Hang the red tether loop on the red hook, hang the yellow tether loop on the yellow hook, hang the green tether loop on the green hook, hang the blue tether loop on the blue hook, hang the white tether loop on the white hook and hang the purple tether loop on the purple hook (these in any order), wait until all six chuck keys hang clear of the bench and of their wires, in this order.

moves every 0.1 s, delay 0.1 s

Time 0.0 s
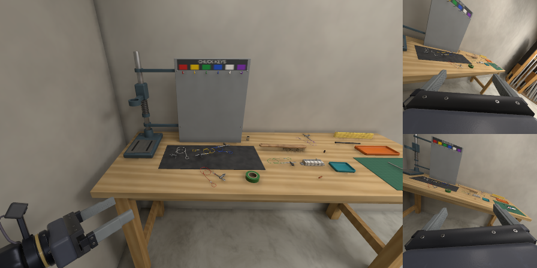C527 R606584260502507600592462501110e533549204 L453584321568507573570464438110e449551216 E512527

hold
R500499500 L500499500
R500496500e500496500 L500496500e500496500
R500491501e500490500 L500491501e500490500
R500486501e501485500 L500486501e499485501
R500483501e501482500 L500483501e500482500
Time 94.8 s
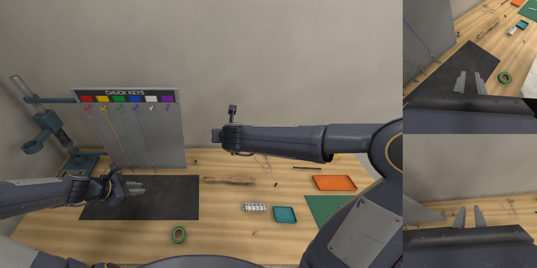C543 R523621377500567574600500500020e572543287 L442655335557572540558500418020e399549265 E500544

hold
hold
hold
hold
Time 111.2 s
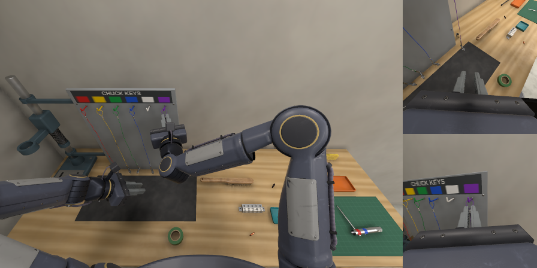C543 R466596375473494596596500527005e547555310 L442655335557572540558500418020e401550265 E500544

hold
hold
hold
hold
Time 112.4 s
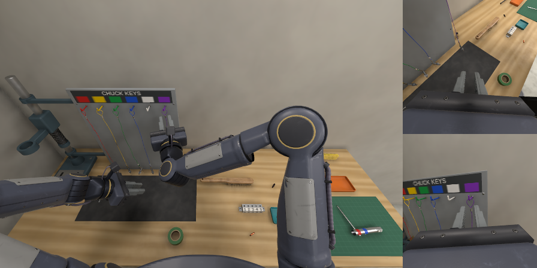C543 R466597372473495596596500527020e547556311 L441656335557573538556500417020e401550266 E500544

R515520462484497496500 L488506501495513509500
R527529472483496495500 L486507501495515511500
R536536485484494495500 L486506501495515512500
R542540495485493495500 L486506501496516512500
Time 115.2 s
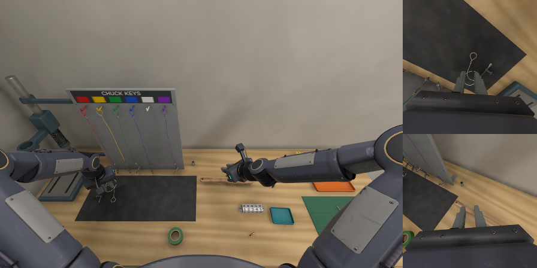C543 R526655359460572557582500558020e589553294 L393682348494599512411500454020e398562290 E500544

L500528499e495519514
L501514499e497511508
Le499505503
L500499500
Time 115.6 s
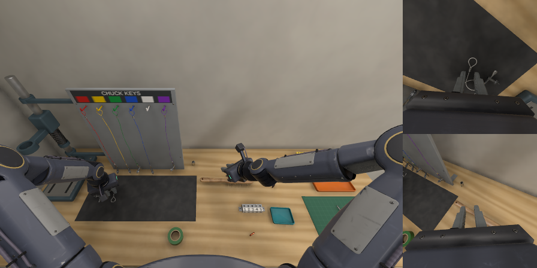C544 R526655359460572557582500558020e589553293 L393692349494599513411500455020e396570296 E500544

hold
hold
hold
R500500499
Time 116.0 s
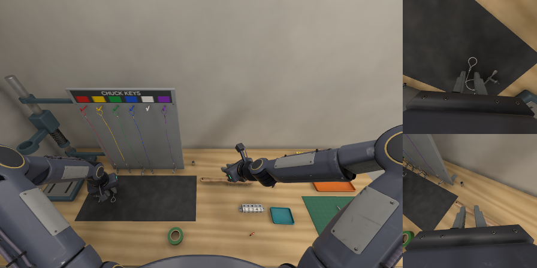C543 R526655359460572557582500558020e589553293 L393692349494599513411500455020e396570296 E500544

hold
hold
R500499499
hold
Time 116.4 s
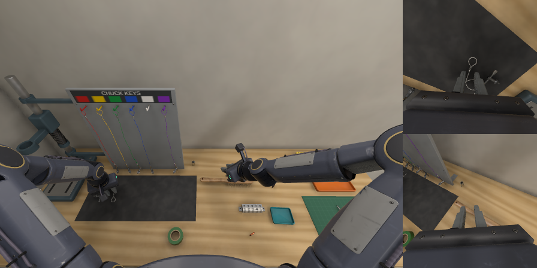C543 R525655359460572557582500558020e589553294 L393692349494599513411500455020e396570296 E500544

hold
hold
hold
L501501499
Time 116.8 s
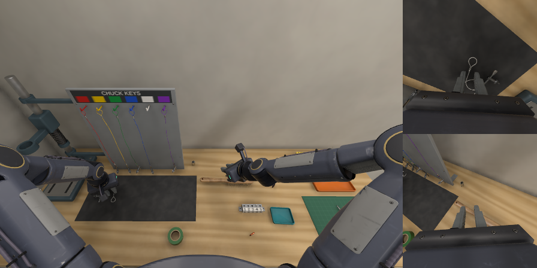C543 R525655359460572557582500558020e589553294 L393692349494599513411500455020e396570296 E500544

L501503499
L501505499
L500505500
L500505499
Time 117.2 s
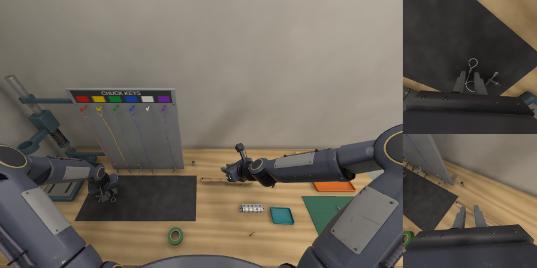C543 R525655359460572557582500558020e589553294 L393694349494599513411500455020e396571297 E500544

L500505499
L501505499
L501505499
L500499499
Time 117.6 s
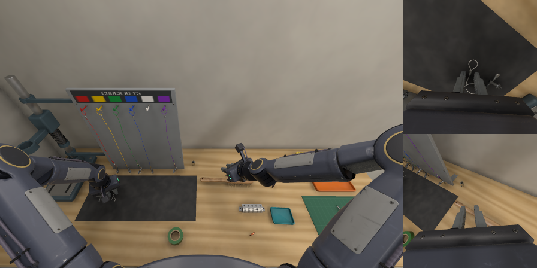C543 R525655359460572557582500558020e589553294 L393696349494599513411500455020e396572298 E500544

hold
hold
L501499499
hold
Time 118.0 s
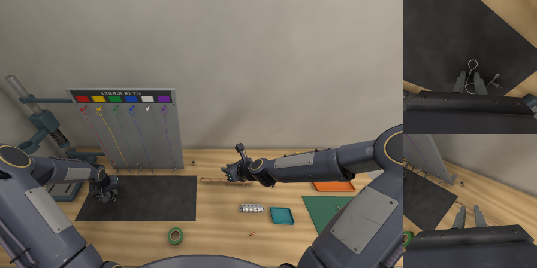C543 R525655359460572557582500558020e589553294 L393696349494599513411500455020e396572298 E500544

hold
L501499499500500500480
hold
hold
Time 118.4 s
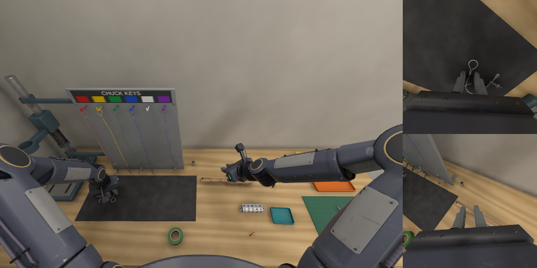C543 R525655359460572557582500558020e589553294 L393696349494599513411500455020e396572298 E500544

hold
hold
hold
hold
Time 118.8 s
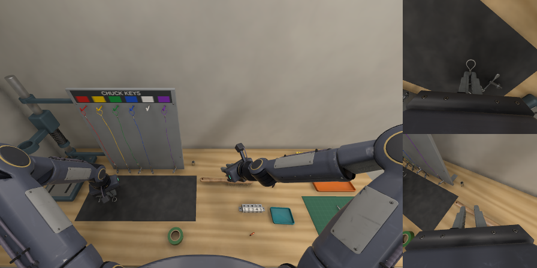C543 R525655359460572557582500558020e589553294 L393696349494599513411500455005e396572298 E500544

hold
hold
hold
hold
